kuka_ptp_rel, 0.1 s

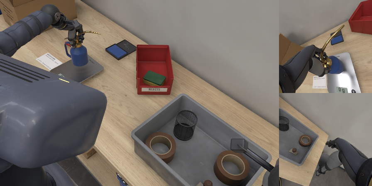R joints 106 67 -94 133 -112 79 -112, 461 -232 320, 0 0 -100, 100 0 0, 96, tips 15 -12 123, 21 106 124, 4 106 125, -13 107 122, -28 104 102. L joints 45 73 -42 57 78 -51 0, 543 688 171, -1 0 -100, -93 -36 1, 32, tips 15 -23 124, 21 -71 126, 4 -70 126, -13 -63 122, -28 -66 109. Torso joints 832. Camera 59 -197 903, 48 48 -74, 72 -69 3

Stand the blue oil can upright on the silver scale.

L: PTP_REL {A1 -0.55, A2 -0.96, A3 0.08, A4 -1.62, A5 0.39, A6 1.03, A7 -1.22}
L: GRIP(17.5)
